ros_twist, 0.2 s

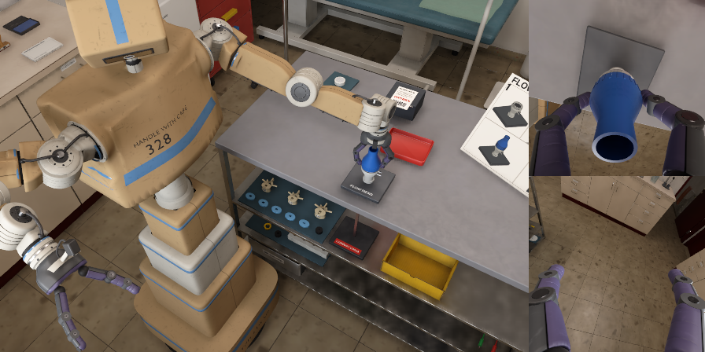R 356 -463 1251, 87 -2 -50, 17 -92 34, 126, tips 0 -74 146, 0 74 147. L 494 423 904, 0 -1 -100, 94 34 -1, 54, tips 0 35 146, 0 -36 147. Base. Camera 837 -569 2042, -41 51 -76, 82 57 -6

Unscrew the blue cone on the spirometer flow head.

right_twist: {linear: {x: 0.000, y: 0.000, z: 0.000}, angular: {x: 0.00, y: 0.00, z: 0.00}}
right_gripper: {position: 0.126}
right_thumb: {thumb_x: 0.000, thumb_y: 0.000, thumb_z: 0.000}
right_index: {index_x: 0.000, index_y: 0.000, index_z: 0.000}
left_twist: {linear: {x: -0.002, y: -0.001, z: -0.001}, angular: {x: 0.02, y: -0.03, z: -0.81}}
left_gripper: {position: 0.060}
left_thumb: {thumb_x: 0.000, thumb_y: 0.036, thumb_z: 0.003}
left_index: {index_x: 0.000, index_y: -0.045, index_z: 0.004}
cmd_vel: {linear: {x: 0.000, y: 0.000}, angular: {z: 0.00}}
